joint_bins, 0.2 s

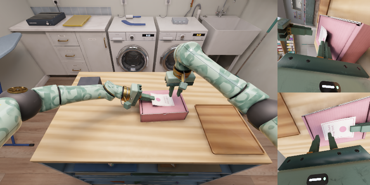R joints 65 27 -55 87 111 -136 -85, 521 -172 128, 1 -1 -100, -5 100 -1, 28. L joints 75 21 -103 71 -17 34 -24, 520 -66 93, 6 -94 -34, -2 34 -94, 0. Torso joints 378. Base. Head 0 47. Camera 132 0 554, 68 0 -73, 0 -100 0

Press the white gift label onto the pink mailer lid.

123 115 126 119 113 136 125 64 128 128 128 128 128 128 128 0 128 128 128 128 128 128
